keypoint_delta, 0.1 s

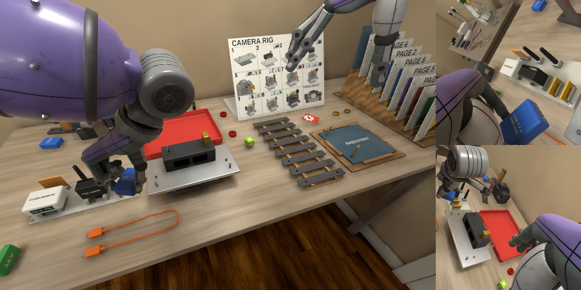R 171 105 278, 0 100 0, -85 0 53, 96, tips 15 -12 123, 21 106 124, 4 106 125, -13 107 122. L -179 296 204, -3 96 -27, 99 0 -11, 20, tips 15 -22 124, 15 -69 125, 7 -45 63, -10 -43 56. Base. Head -18 43. Camera 435, 0 68 73, 100 0 0

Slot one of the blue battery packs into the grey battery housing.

R500500500500500500500500500 L542521517497500506526500493t501482496i503519495m500500500r500500500 B500500500
